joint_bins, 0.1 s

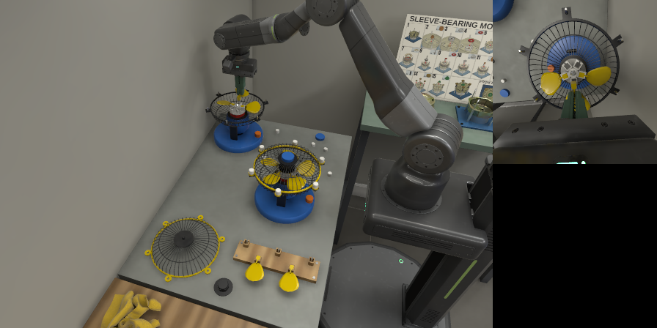R joints 16 54 56 0 70 75, 659 -239 185, 0 0 -100, 100 -1 0, 2. Torso joints 482. Base. Camera 287 779 862, 24 -68 -69, -95 -31 -2

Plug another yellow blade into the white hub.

128 128 130 129 124 127 0 128 128 128 128
